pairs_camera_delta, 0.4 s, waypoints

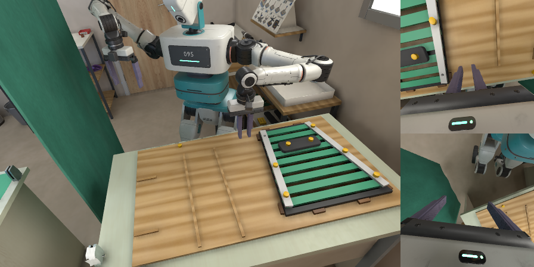R -335 -234 1050, 10 76 64, 92 18 -35, 128. L 186 3 947, 10 76 64, -99 16 -4, 27. Base. Camera 724, -10 -76 -64

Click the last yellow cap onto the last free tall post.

R: position x=+0 y=+0 z=+0 rotation rx=+0.0 ry=+0.1 rz=-0.1 | L: position x=-142 y=-7 z=+30 rotation rx=-0.1 ry=-0.2 rz=+0.2 | base forward=+0 left=+0 turn_left=+0.0
